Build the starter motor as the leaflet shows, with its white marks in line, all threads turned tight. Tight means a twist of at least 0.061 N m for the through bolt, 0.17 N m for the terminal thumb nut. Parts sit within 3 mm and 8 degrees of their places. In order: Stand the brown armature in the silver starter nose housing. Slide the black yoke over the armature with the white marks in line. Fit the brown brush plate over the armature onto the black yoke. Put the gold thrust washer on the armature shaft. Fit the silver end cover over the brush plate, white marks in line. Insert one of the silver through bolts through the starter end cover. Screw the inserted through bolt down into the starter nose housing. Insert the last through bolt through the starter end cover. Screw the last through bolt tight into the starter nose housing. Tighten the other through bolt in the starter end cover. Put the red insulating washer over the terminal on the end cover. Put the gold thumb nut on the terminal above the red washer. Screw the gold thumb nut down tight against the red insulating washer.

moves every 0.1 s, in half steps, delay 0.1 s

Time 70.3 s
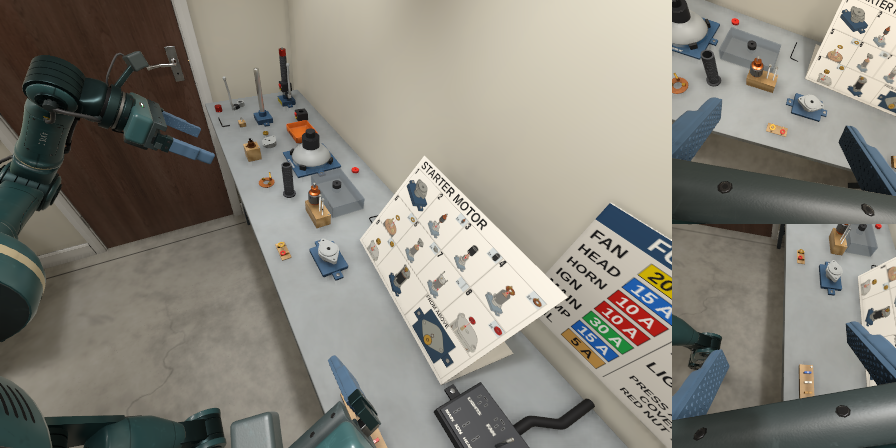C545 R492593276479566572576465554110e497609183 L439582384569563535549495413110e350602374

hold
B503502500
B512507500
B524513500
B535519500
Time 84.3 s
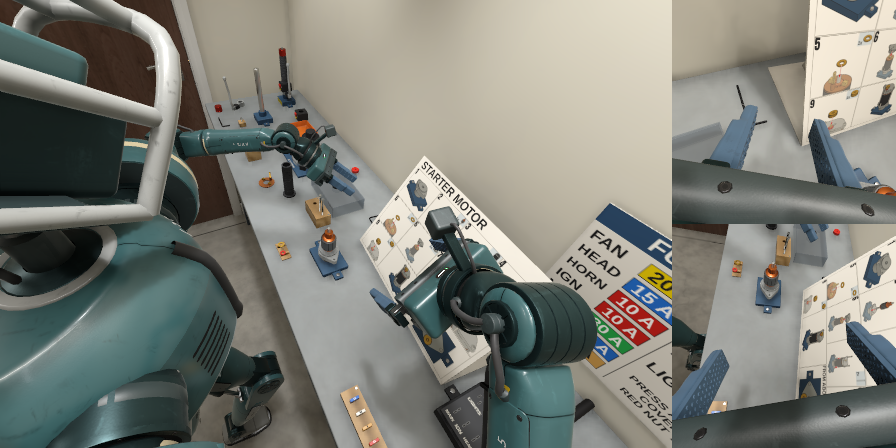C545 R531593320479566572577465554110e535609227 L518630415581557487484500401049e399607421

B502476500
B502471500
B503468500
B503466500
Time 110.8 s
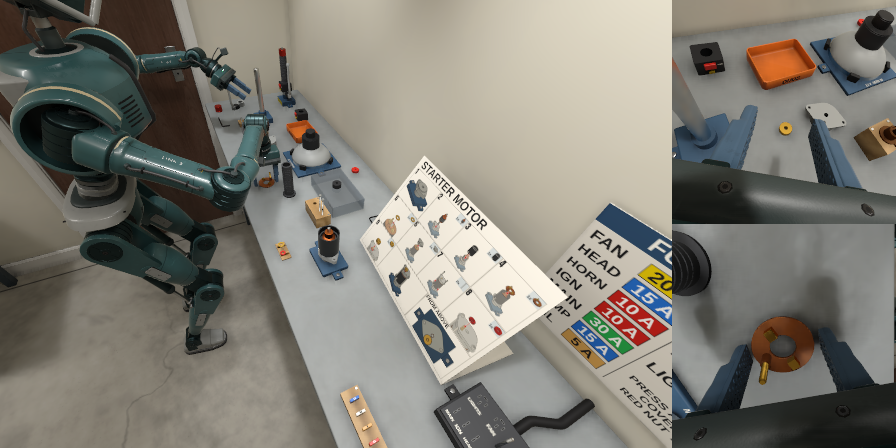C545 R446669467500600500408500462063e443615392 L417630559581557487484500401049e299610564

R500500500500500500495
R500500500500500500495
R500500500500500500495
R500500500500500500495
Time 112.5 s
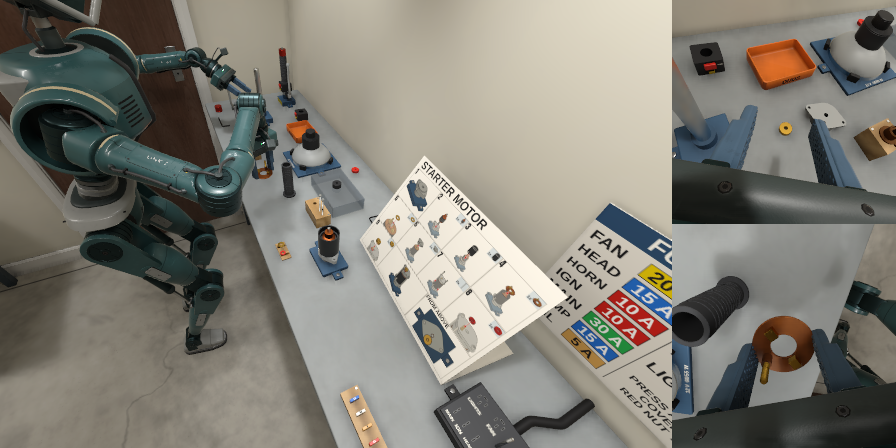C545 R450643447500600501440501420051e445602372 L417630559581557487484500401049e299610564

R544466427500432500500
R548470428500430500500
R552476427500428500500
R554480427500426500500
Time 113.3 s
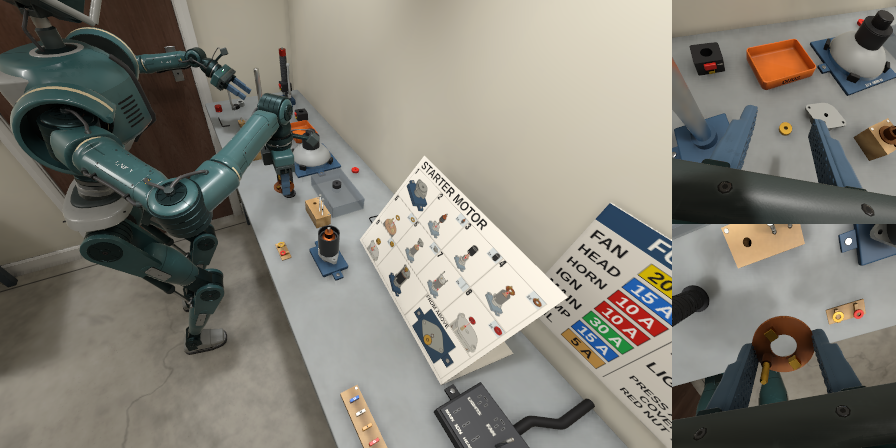C545 R472632415499600501541501409051e436592350 L417630559581557487484500401049e299610564

R561498431500424500500
R561500431500426498500
R563504431500426498500
R563506432500426500500
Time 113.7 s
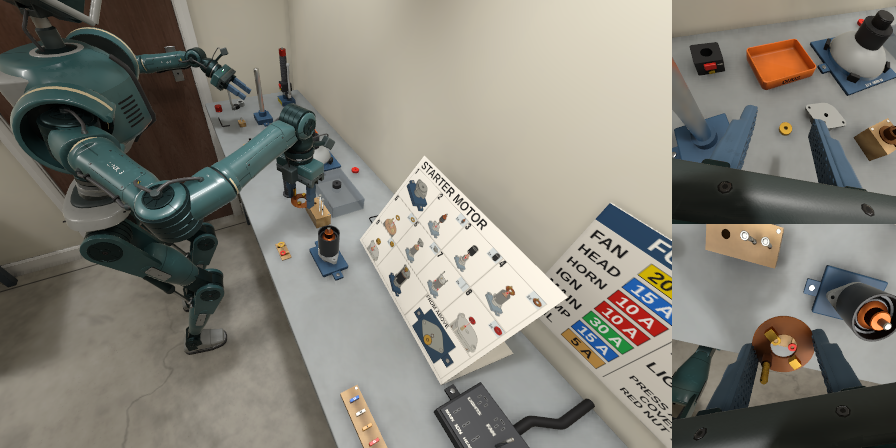C545 R485632399499600501583501445051e434591346 L417630559581557487484500401049e299610564

R561506437500428500500
R551506448500438500500
R539506459500452500500
R521502478500474498500
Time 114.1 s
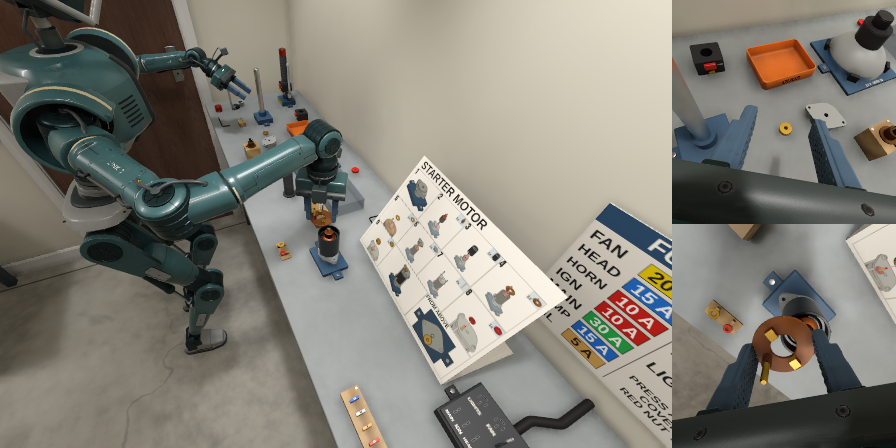C545 R498633385499600501600501493051e435590347 L417630559581557487484500401049e299610564

R507500494
hold
hold
R504514501
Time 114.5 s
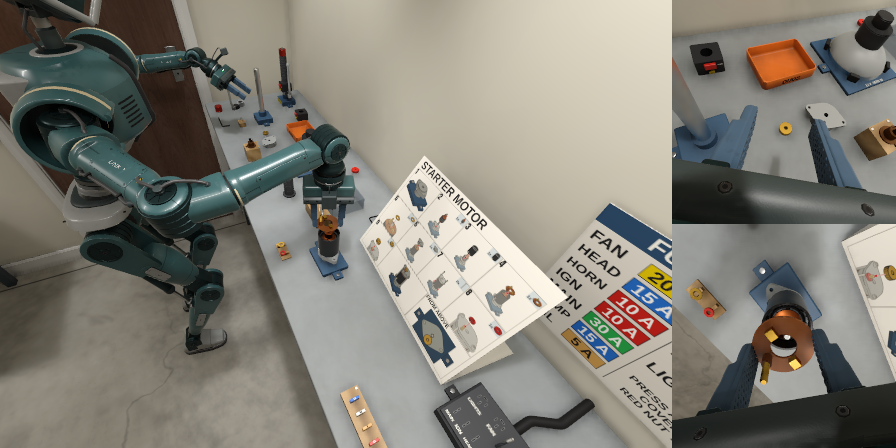C545 R501633383500600500600500504051e435590347 L417630559581557487484500401049e299610564

R507526502502500500500
R505528503
R502522501
R500514500
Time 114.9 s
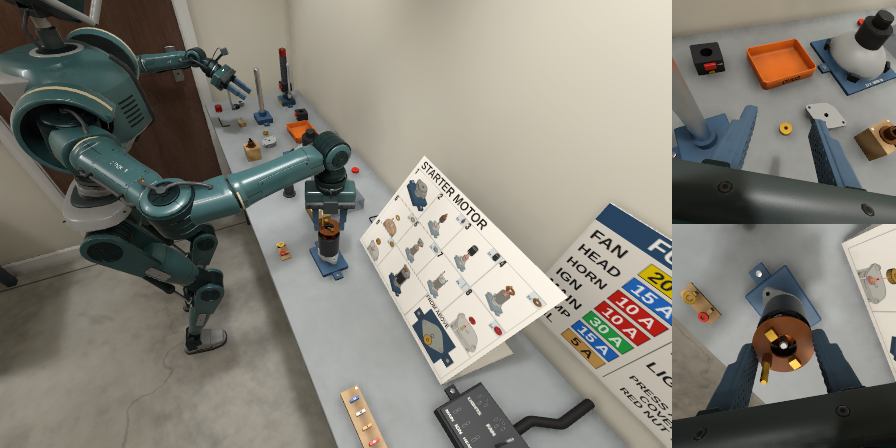C545 R502638383500600501600500504051e436591348 L417630559581557487484500401049e299610564

hold
hold
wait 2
R500498500500500498500
R500502500
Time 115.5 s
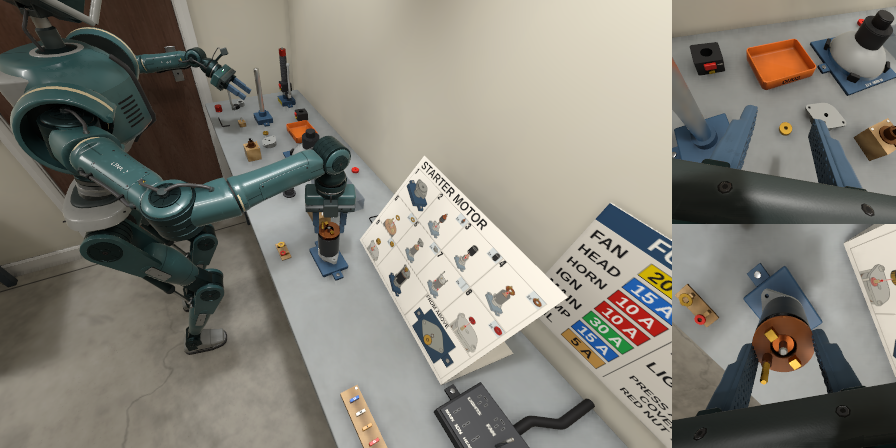C545 R502639383500600501600500504051e435592348 L417630559581557487484500401049e299610564

R500506500
R500510500
R500508500
R500506500
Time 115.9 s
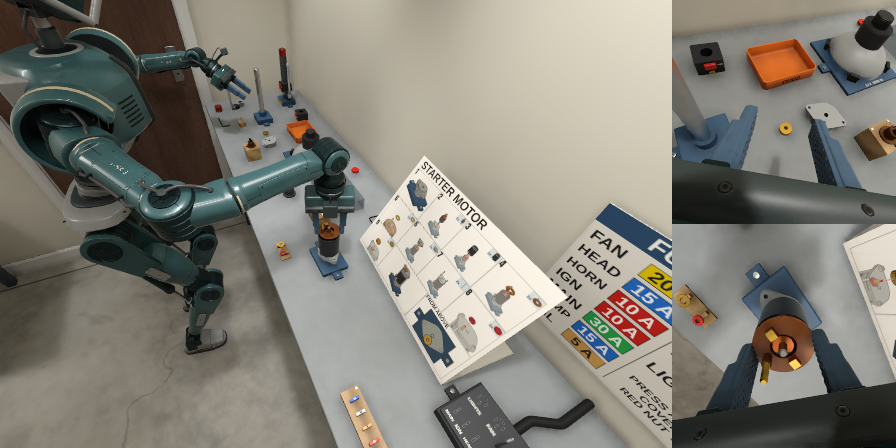C545 R502640383501600501600499504051e435592348 L417630559581557487484500401049e299610564

R500508500
R500508500
hold
hold
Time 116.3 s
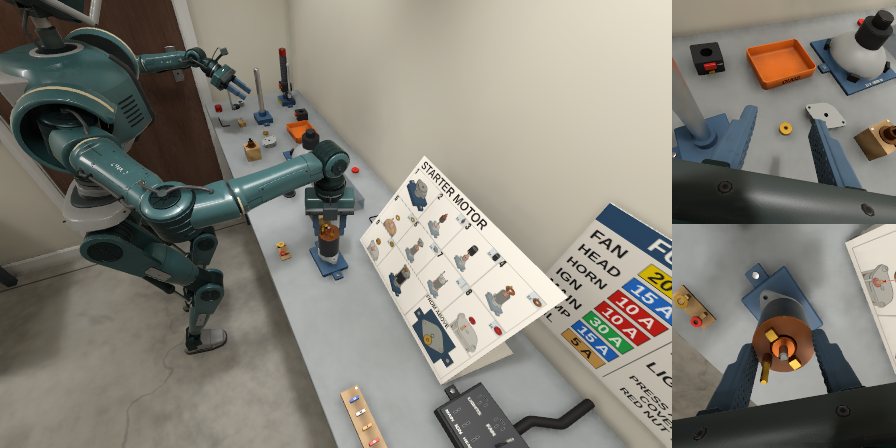C545 R502642383501600501600499504051e435593348 L417629559581557487484500401049e299609564

R500504500500500500514
hold
hold
hold
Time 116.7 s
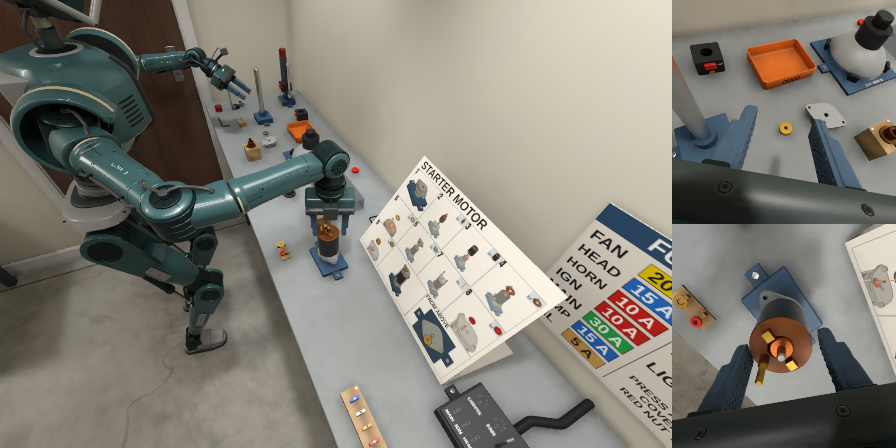C545 R502642383501600501600499504065e435593348 L417630559581557487484500401049e299610564

hold
hold
R498500499
R498496499
R500492500
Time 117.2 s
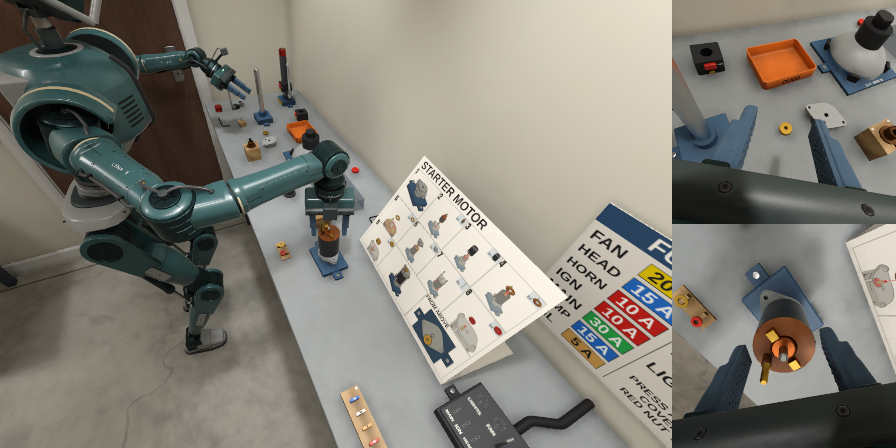C545 R502642383501600501600499504065e435593348 L417630559581557487484500401049e299610564

R500488502
R500480500
R500470500
R502466500
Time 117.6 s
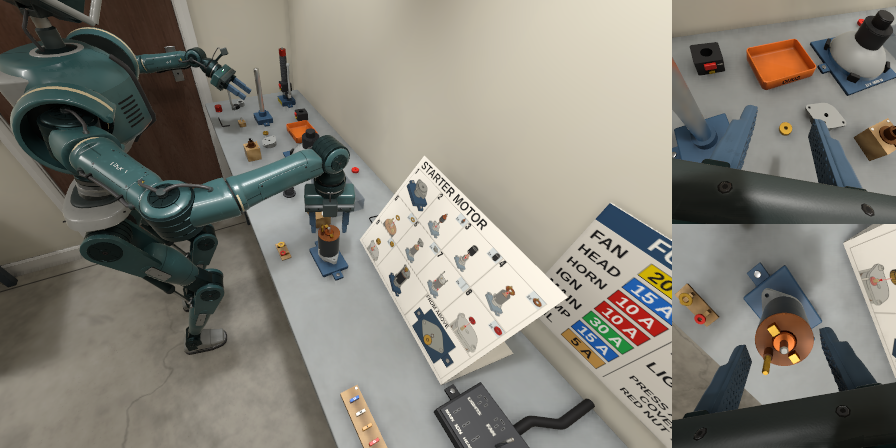C545 R502638383501600501600499504065e435592348 L417630559581557487484500401049e299610564

R500466500
R500470500
R500474500
R500486500
